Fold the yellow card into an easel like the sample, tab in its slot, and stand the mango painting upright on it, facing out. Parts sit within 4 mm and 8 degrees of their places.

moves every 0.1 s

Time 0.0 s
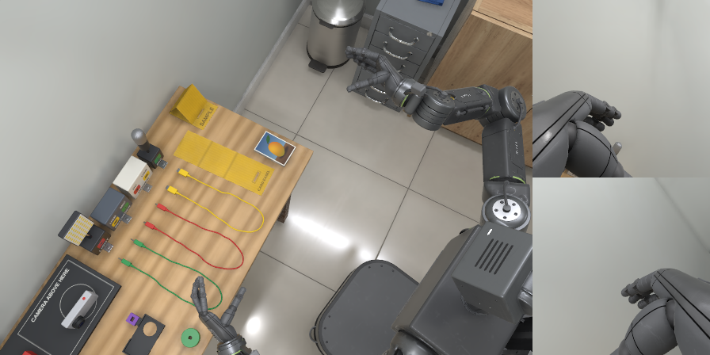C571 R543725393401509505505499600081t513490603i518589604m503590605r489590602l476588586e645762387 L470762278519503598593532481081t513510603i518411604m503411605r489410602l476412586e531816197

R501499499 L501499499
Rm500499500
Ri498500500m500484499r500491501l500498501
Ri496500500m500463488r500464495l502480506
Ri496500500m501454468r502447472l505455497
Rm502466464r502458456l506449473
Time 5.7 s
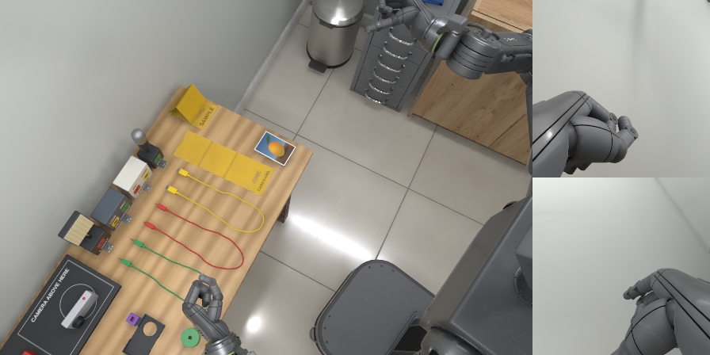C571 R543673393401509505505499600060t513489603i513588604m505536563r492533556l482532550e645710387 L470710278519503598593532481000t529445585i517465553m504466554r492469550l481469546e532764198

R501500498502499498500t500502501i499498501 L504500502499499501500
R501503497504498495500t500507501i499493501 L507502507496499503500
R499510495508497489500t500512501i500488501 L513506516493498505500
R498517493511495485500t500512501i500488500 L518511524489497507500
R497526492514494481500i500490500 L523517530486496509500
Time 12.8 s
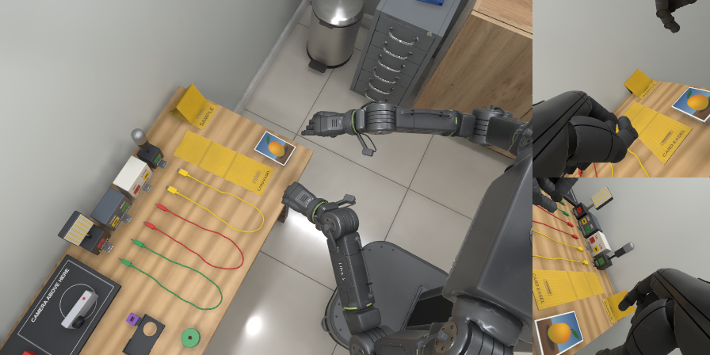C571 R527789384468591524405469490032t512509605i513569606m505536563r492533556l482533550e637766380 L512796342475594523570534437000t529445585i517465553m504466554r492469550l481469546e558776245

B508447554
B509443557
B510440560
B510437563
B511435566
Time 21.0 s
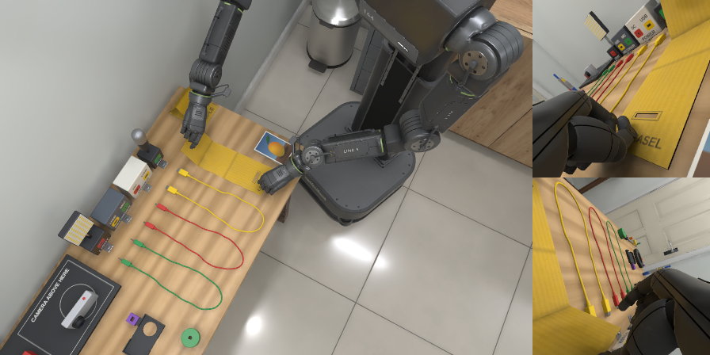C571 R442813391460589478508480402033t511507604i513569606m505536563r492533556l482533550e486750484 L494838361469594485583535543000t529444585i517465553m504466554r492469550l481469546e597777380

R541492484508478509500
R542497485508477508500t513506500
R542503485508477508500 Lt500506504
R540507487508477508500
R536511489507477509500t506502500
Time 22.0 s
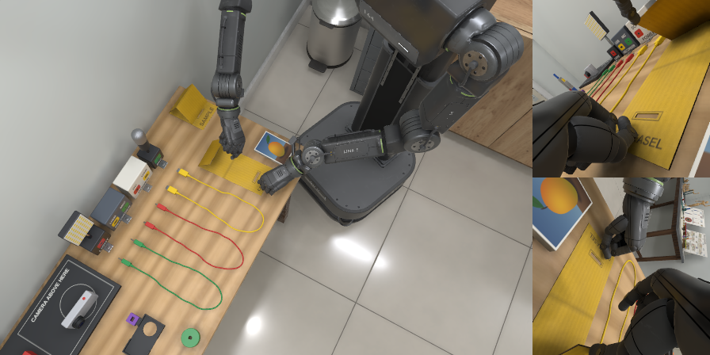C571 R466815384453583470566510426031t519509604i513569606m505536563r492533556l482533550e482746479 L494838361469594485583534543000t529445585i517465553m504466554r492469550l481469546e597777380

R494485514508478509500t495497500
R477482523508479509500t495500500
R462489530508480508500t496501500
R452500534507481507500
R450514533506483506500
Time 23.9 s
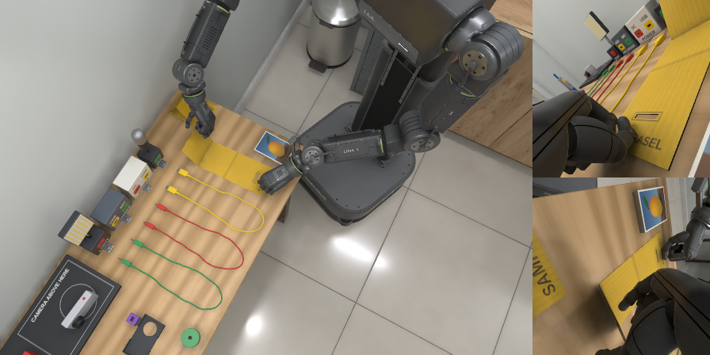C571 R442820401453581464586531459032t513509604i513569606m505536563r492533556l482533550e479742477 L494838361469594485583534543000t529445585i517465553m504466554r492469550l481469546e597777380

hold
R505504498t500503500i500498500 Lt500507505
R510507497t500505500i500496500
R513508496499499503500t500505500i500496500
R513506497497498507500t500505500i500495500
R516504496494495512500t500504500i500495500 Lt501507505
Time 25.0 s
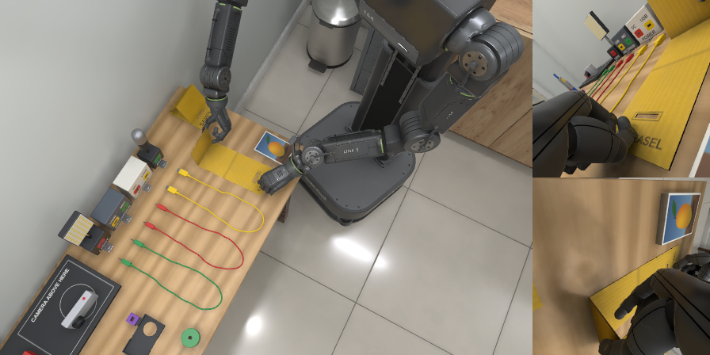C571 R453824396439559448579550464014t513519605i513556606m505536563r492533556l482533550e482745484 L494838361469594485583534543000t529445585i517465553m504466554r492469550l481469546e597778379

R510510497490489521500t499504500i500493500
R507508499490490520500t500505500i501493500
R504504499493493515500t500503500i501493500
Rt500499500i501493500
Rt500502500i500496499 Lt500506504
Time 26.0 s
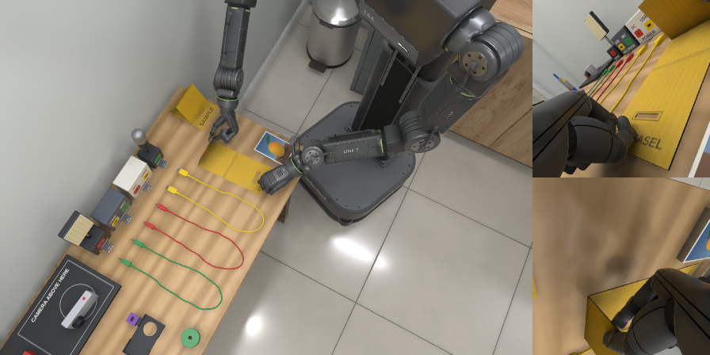C571 R455826395434536434569564466000t513527604i515537604m505536559r492533553l482533548e486749486 L494838361469594485583534543000t529445584i517465553m504466554r492469550l481469546e597777379

R502499500500499502500i502489495r500500498l500500498
R503497499500498504500m500500497r500500498l500500498
R505495498501497509500
R508491497501494514500t501515495i503486493m500500497r500500498l500500498 Lt500504504
R510488496501492518500
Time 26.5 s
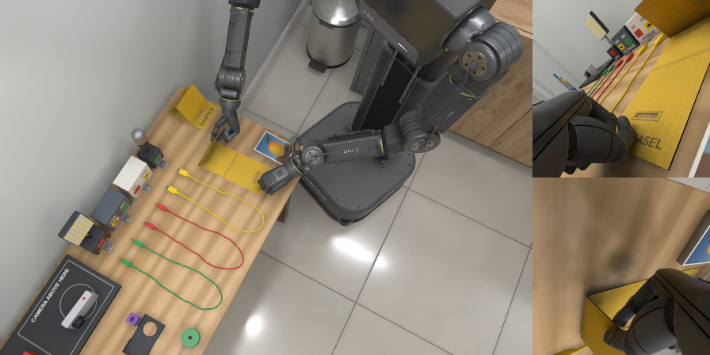C571 R457825394434532432565569469000t513529604i515539604m505536555r492533550l482534545e489752488 L494838361469594485583534543000t529445584i517465553m504466554r492469550l481469546e597778379

R512486496500489520500
R513487495501486520500m500501499r500501499l500501499
R515488494501485520500
R516489493502484520500
R517491493503484520500
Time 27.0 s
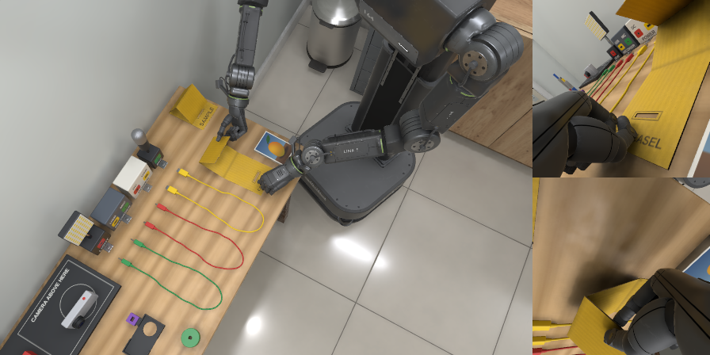C571 R462820392441516421548585480000t513529604i515538604m505537553r492534548l482535543e494755492 L494838361469594485583534543000t529444585i517465553m504466554r492469550l481469546e597777379

R516492493505484520500t501515495m500501499r500501499l500501499
R516494494506484519500
R516496493507484519500
R516497494508484519500
R515498493508484519500r499501499
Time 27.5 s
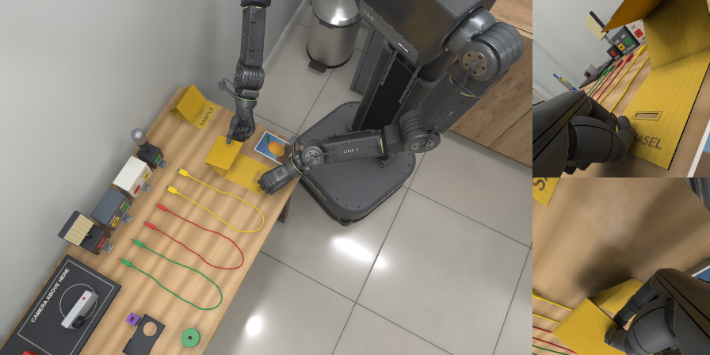C571 R469817389457509410526596497000t512529604i515538604m505538552r492535547l481536543e494756492 L494838361469594485583534543000t529444585i517465553m504466554r492469550l481469546e597777379

R515499494509484518500
R514501494510485518500
R514502494511485517500
R514503494512485517500e495499490
R513503494513485516500
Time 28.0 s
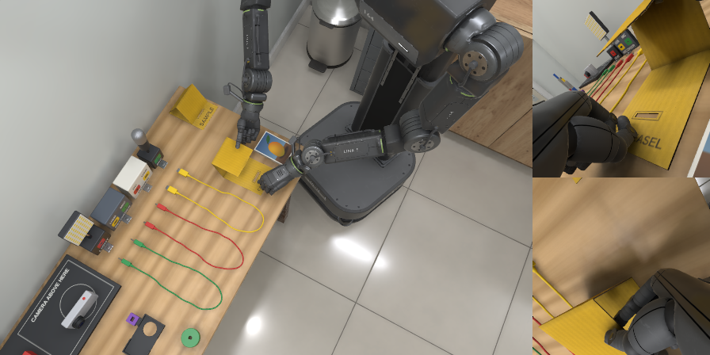C571 R475818386474513404500599514000t512529604i515538604m505538552r491536547l481536543e492755489 L494838361469594485583534543000t529444585i517465553m504466554r492469550l481469546e597778380

R513504494514485516500t502515495i502488494
R513505494515486516500
R514506493516486515500 Lt499504504
R514507493516487515500e491496477
R514508493517488514500e490494475
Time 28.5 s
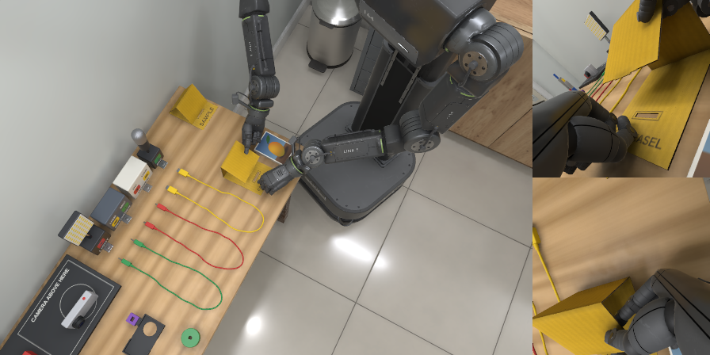C571 R480820384489529405475592531000t512530604i516538604m505538552r491536547l481536543e489754483 L494838361469594485583534543000t529444585i517465553m504466554r492469550l481469546e597778380

R513508493517489514500e490493472
R511508494515490512500e491493473
R509506496512492509500e493493477
R505504498508495506500e495495484
R503502499e497497491 Lt499505503
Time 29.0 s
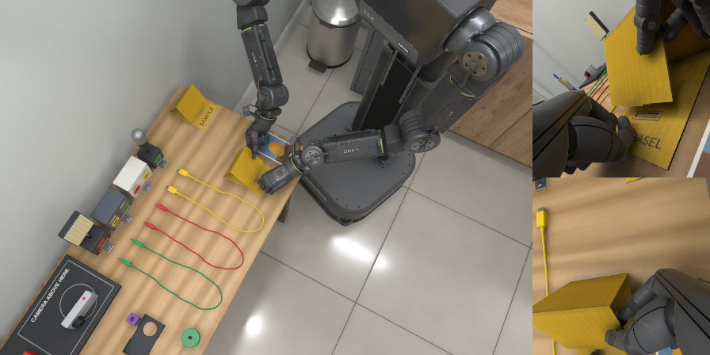C571 R485824381495545411457579543000t512530604i516538604m505538552r491536547l481536543e486751473 L494838361469594485583535543000t529444585i517465553m504466554r492469550l481469546e597777380

Rt504515495
R501500500501500500500
hold
hold
R501502500502500501500
R502504500504499503500e498498490 Lt499504504
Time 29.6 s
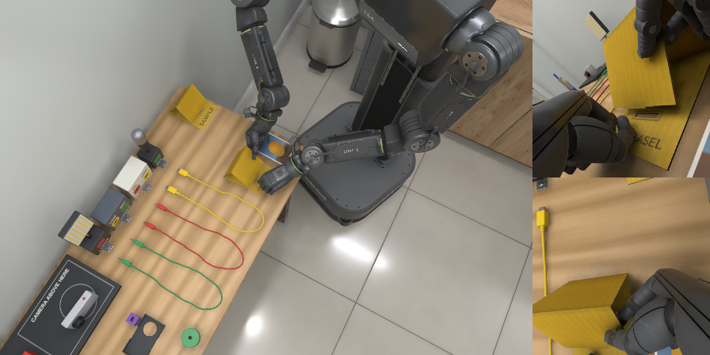C571 R485824381495547412456578545000t513530604i516538604m505538552r491536547l481536543e485751472 L494838361469594485583534543000t529444584i517465553m504466554r492469550l481469546e597777380

R502505499506499504500e497496486
R503505499506498504500e496495485
R503504499
R503503499
R503502499
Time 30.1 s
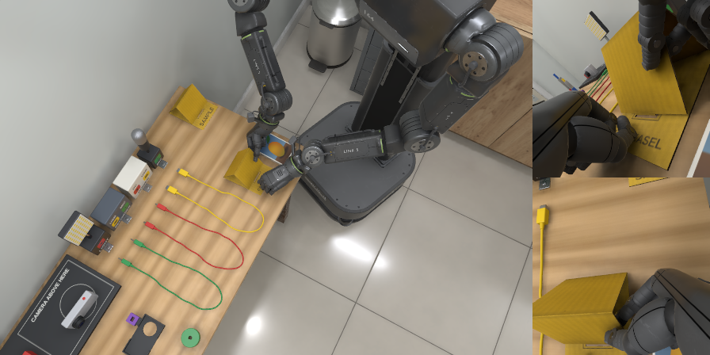C571 R486826381494552415452573548000t512529604i516538604m505538552r491536547l481536543e484750467 L494838361469594485583534543000t529444584i517465553m504466554r492469550l481469546e597778380

R503502499
hold
hold
Ri501489495
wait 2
R501500500
hold
Rt504516494
hold
Rt504514496i501491496
Rt502506498i500496498
R502500499499501501500t500499500i501500500
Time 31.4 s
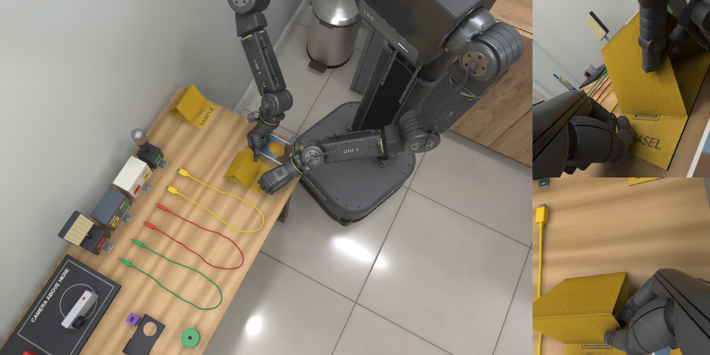C571 R486827381494553415451573548000t513529605i515538604m505538552r491536547l481536543e484750467 L494838361469594485583534543000t529444584i517465553m504466554r492469550l481469546e597778380

Ri500501501
R503500499499502502500t500499500i500502501
R504498501498502502500t500498500i500502501
R505497503498503502500t500496500i500504501
R508495507498503502500t500491500i498517501m500499504r500500501l500499503 L501501499
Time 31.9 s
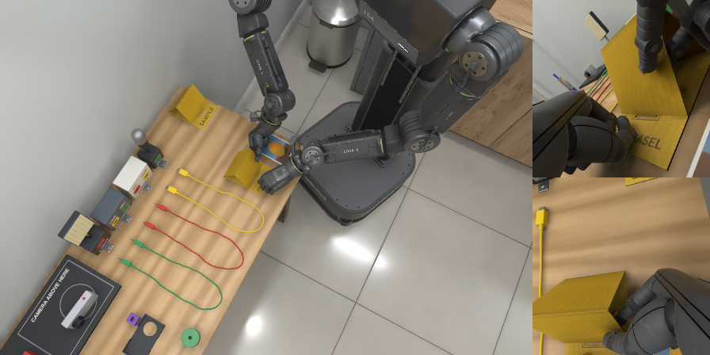C571 R487827381491551414451573548002t512525605i516541605m505538552r491536547l481536543e485751468 L494838361469594485583534543000t529444584i517465553m504466554r492469550l481469546e597778380

R510494511498503501500t500487500i497527499m500498506r500498505l501497503 L501499499
R510492512497504499500t500484500i498525497m500498506r500499504l500499503 L501496499
R509491512496507497500t500483500i499518499m500500505r500499505l501499504 L502492499
R509490512491515491500t500482500i500513501m500500504 L503489498
R510489514486525485500t500483498i500514501r500499504l501499503 L505486497t500499500
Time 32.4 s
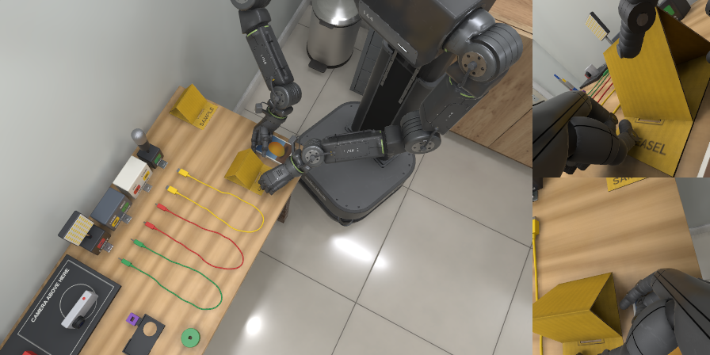C571 R490824385485547413457576549040t512502605i513573605m505536561r491534553l482533548e486752473 L494836361469594485584534543000t528448588i517465553m504466554r492469550l481469546e598778379

R512489514481533479500t500487498i500515499r500500502 L510480493t501497498
R512491512478539475500i500511498r500500502l500500501 L514474489
R512493510477542472500 L519468482
R512495507477544470500 L523464477
R511495505477544469500 L526462474500499500500
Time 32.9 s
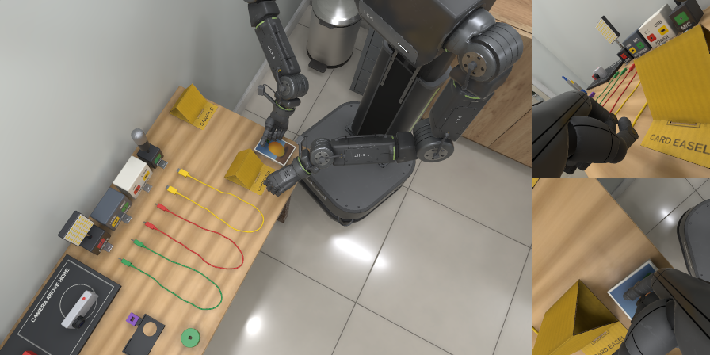C571 R493820390453533418510594532060t512489603i513587605m505536562r491534556l482533550e492757482 L499826356469594484583534543000t529446586i517465553m504466554r492469550l481469546e606777372

R510496503478544468500 L528462472
R510496503479544468500 L529463471
R509496502480544467500 L529464470499499501500e530487467
R509496501481543466500 L529464469e530484467
R507496500482543465500 L529465468
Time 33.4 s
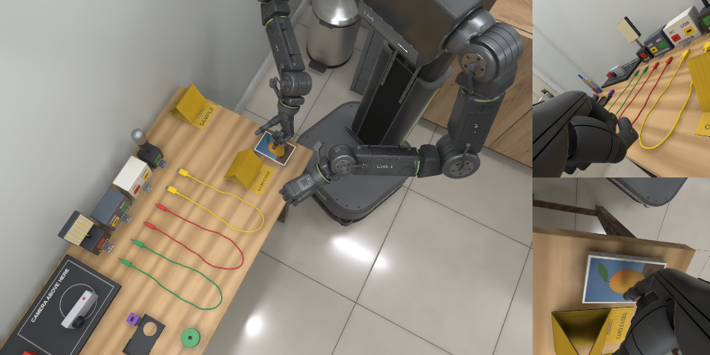C571 R496818392426541447557581483060t512489603i513587605m505536562r491534556l482533550e502764487 L511811344469594484583535544000t529446586i517465553m504466554r492469550l481469546e619773359

R507497500482543465500 L530465468500499500500
R506497499483543464500 L530466468500499500500
R505498500484542464500 L530466468499498501500
R504497499485542463500 L530467468
R503498500486541462500e528512504 L530467468
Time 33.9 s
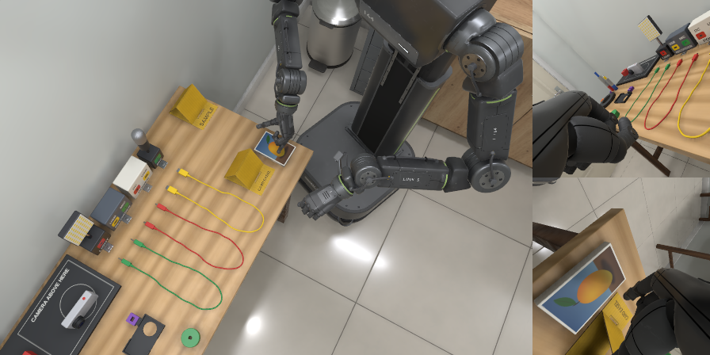C571 R498818393432570478561538431060t512489603i513587605m505536562r491534556l482533550e512769490 L522797330469593483582536545000t529446586i517465553m504466554r492469550l481469546e631765348

R503499500486541461500 L530467467
R502500500487541461500 L530468467500498501500
R501501500488541460500 L530468467
R500501500489540459500 L528470469
R500502500490539459500 L525472472499499500500e523462479
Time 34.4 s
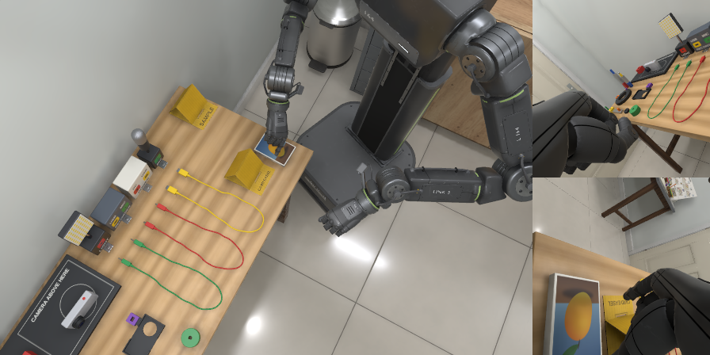C571 R500819393472596492521498402060t512489603i513587605m505536562r491534556l482533550e523773490 L534785317468593482580537547000t529446586i517465553m504466554r492469550l481469546e643751338

R499504501491539458500 L520478477499499500500e518467484
R500506501492538458500 L515483483
R500509500493536459500 L509490491
R499511499494533462500 L505495496500499500500
R499512499496526470500
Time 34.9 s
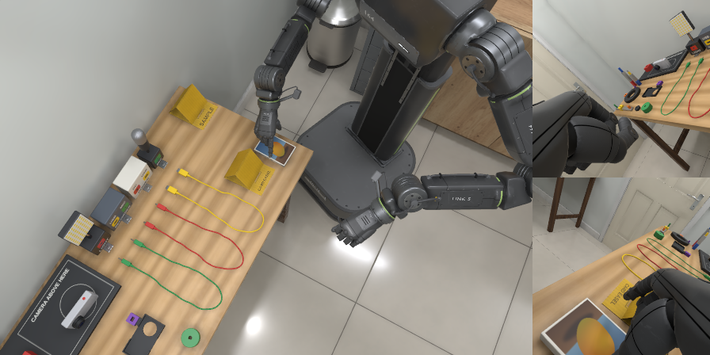C571 R502822392523596483465492407060t512489603i513587605m505536562r491534556l482533550e533776487 L540778310468593481580537547000t529446586i517465553m504466554r492469550l481469546e648741333

R499512499497519479500
R500509499498511488500
hold
hold
hold
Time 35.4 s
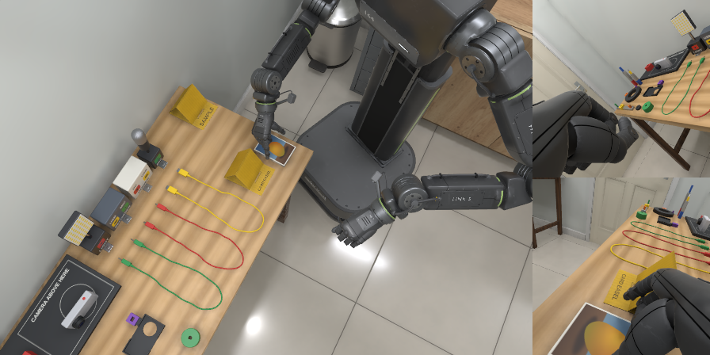C571 R502825391538589474448498415060t512489603i513587605m505536562r491534556l482533550e536777485 L540778309468593481580537548000t529446586i517465553m504466554r492469550l481469546e648741333

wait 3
R500499503 L500499502
hold
hold
L500499502
hold
hold
R501503501
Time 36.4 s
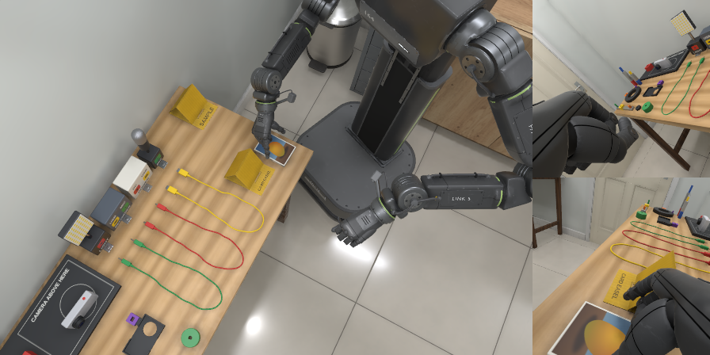C571 R502825391538589475448497414060t512489603i513587605m505536562r491534556l482533550e536777485 L540778310468593481580537548000t529446586i517465553m504466554r492469550l481469546e648741334

R501507501
R501513501
R500516501
R500516501
R500514502
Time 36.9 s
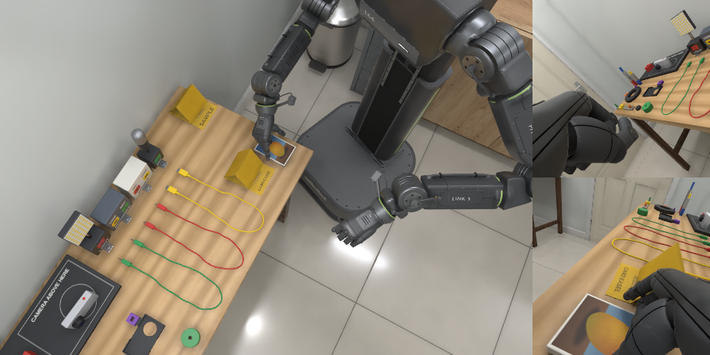C571 R502830391538589475448498414060t512489603i513587605m505536562r491534556l482533550e536777484 L540778310468593481580537548000t529446586i517465553m504466554r492469550l481469546e648741334

R500509502
hold
hold
hold
R500500500t500503501i499497501
R500501500t500505502i499495501
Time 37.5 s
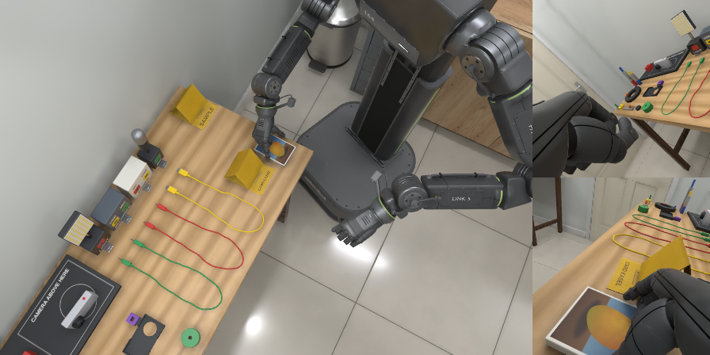C571 R502832392538589475448498414059t512490603i513586605m505536562r491534556l482533550e536777484 L540778310468593481580537548000t529446586i517465553m504466554r492469550l481469546e648741334

Ri500495500
R500501501t500505501i500496500
R500501501t500505500i500496500
R500501501t500501500i500499500
Rt500505501i501493501r500500499
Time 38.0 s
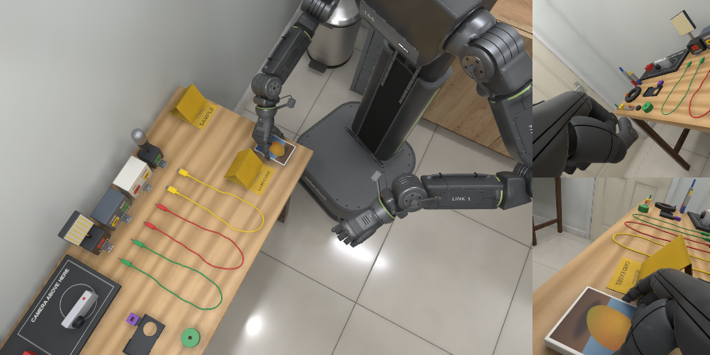C571 R502833391538589474448497414051t513495604i512581605m505536562r491534556l482533550e536777484 L540778310468593481580537548000t529446586i517465553m504466554r492469550l481469546e648741334

R501499501t500511502i501488501m500500498r500500497l501500498
R505495498501500501500t500514502i501485501m500500497
R509489494502500502500t500514502l501500498
R514482488504499506500t500515502i500485501m500500497r500500498l501500498e508502496
R517476483506499510500r500500498e504502495
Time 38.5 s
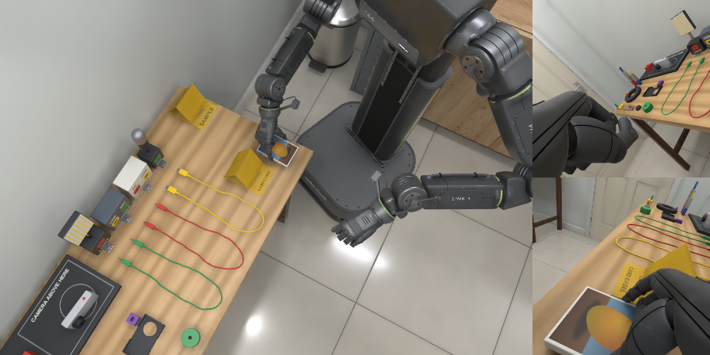C571 R505830389535591477449498414049t512496605i513579605m505536558r491534552l483533547e537778483 L540778310468593481580537548000t529446586i517465553m504466554r492469550l481469546e648741334

R516475480508499515500t501514502m500500497r500500498l500500498e498502493
R512476479510499519500e492501489
R506480480511499521500m500500497r500500498l500500498e487500485
R502483481512499522500e487500481
R498486483512499523500r500501498l500501498e484500478
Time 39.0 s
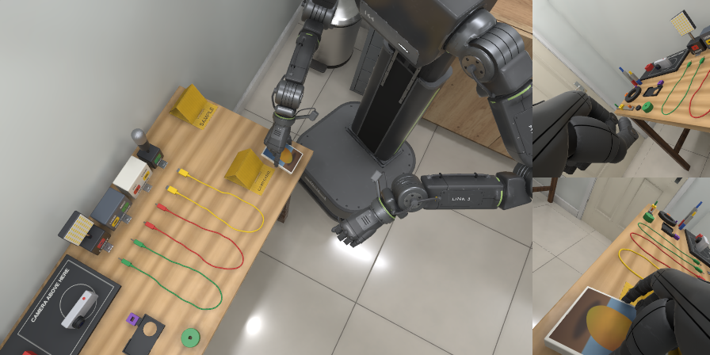C571 R508822381509599492451498413049t513496605i512579606m505536554r492533549l482533544e535778478 L540778310468593481580537548000t529446586i517465553m504466554r492469550l481469546e648741333

R497488483512498523500m500501499r500501498e480499477
R494490484512498523500e478497475
R492492485512498523500e484497473
R489494486512499523500e491497471
R487496486512499523500
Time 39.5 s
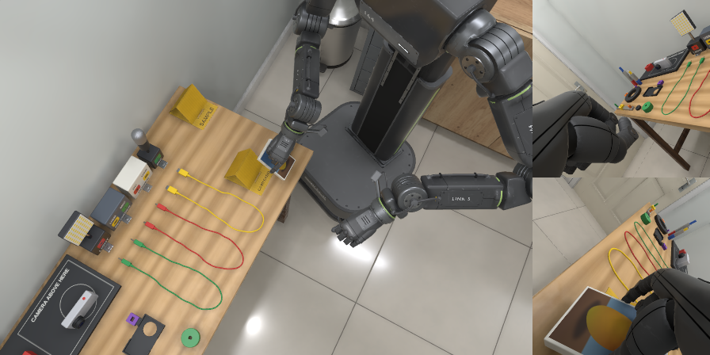C571 R503818375477597509453498412049t513496605i512579606m505537553r492534548l482534543e528777468 L540778310468593481580537548000t529446586i517465553m504466554r492469550l481469546e648742333

R483497486512499523500
R479499487512498523500
R473502488510498521500
R469504490509499518500
R470504492506499512500
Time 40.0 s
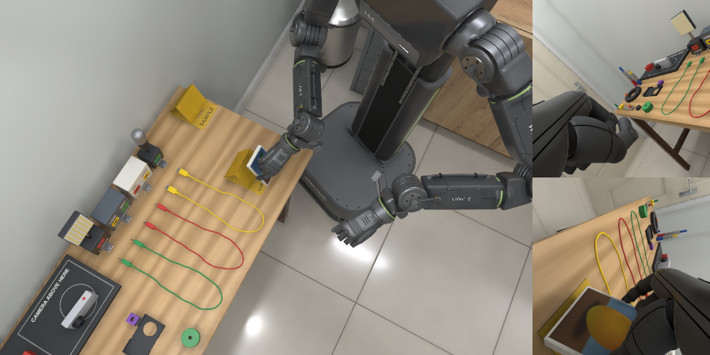C571 R493819370451584523456498410049t513496605i512579606m505537553r492534548l482534543e526776457 L540778310468593481580537548000t529446586i517465553m504466554r492469550l481469546e648742334

R474504495503499507500
R484502498
R492501500500500502500
hold
hold
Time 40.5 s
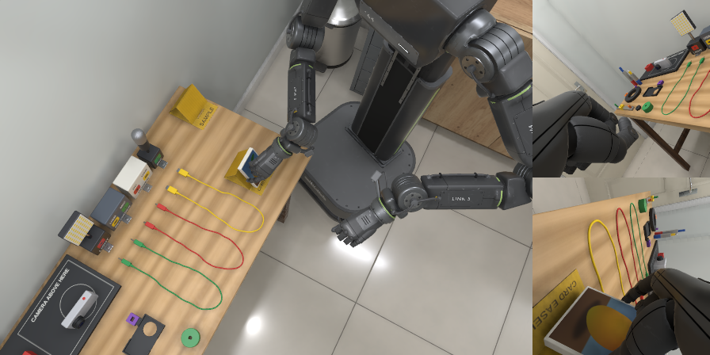C571 R487820369446581524456498410049t513496605i512579606m505537553r492534548l482534543e523774454 L540778310468593481580537548000t529446586i517465553m504466554r492469550l481469546e648741334

hold
R498502502
R496504503
R494506504
R494506503
R495505503500500499500
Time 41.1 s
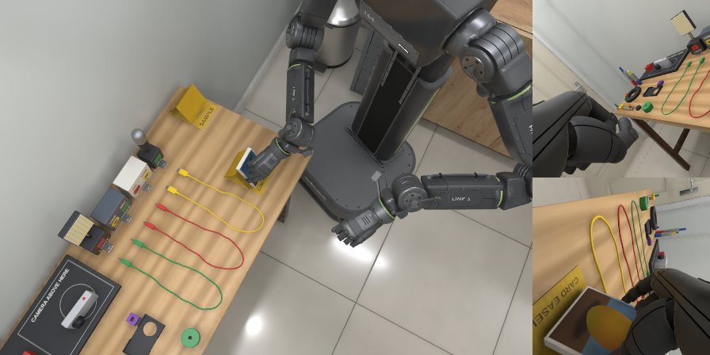C571 R486821370446581524456498410049t513496605i512579606m505537553r492534548l482534543e523774455 L540778310468593481580537548000t529446586i517465553m504466554r492469550l481469546e648741334

R497504502
R498502502
Rt499515501m500501499r500501499l500501499
hold
hold
R500500502499500499500t500507501i500492501
